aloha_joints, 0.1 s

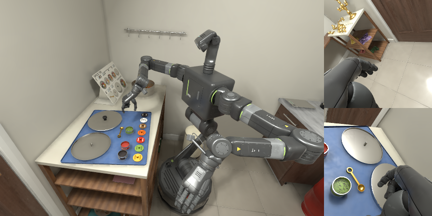R joints 96 57 -99 126 53 -72 75, 440 -197 145, 0 0 -100, 100 2 0, 42, tips 15 8 124, 14 86 125, 6 43 74, -10 41 66, -21 40 60. L joints 81 97 -80 124 62 -65 53, 378 453 167, 0 0 -100, -94 -34 0, 96, tips 15 12 123, 21 -106 124, 4 -106 125, -13 -107 122, -28 -104 102. Torso joints 328. Base. Camera 620 681 747, -37 -75 -55, -91 41 5
[1.412, 1.694, -1.393, 2.163, 1.087, -1.134, 0.932, 1.00, 0.015, 0.012, 0.123, 0.021, -0.106, 0.124, 0.004, -0.106, 0.125, -0.013, -0.107, 0.122, -0.028, -0.104, 0.102, 1.670, 0.999, -1.730, 2.202, 0.931, -1.257, 1.311, 0.44, 0.015, 0.008, 0.124, 0.014, 0.086, 0.125, 0.006, 0.043, 0.074, -0.010, 0.041, 0.066, -0.021, 0.040, 0.060, 0.328, 0.000, 0.000, 0.000]

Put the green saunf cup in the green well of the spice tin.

[1.412, 1.694, -1.395, 2.162, 1.087, -1.133, 0.932, 1.00, 0.015, 0.012, 0.123, 0.021, -0.106, 0.124, 0.004, -0.106, 0.125, -0.013, -0.107, 0.122, -0.028, -0.104, 0.102, 1.632, 0.860, -1.755, 2.100, 0.907, -1.154, 1.240, 0.44, 0.015, 0.007, 0.124, 0.014, 0.086, 0.125, 0.006, 0.043, 0.074, -0.010, 0.041, 0.065, -0.022, 0.040, 0.059, 0.328, 0.000, 0.000, 0.000]
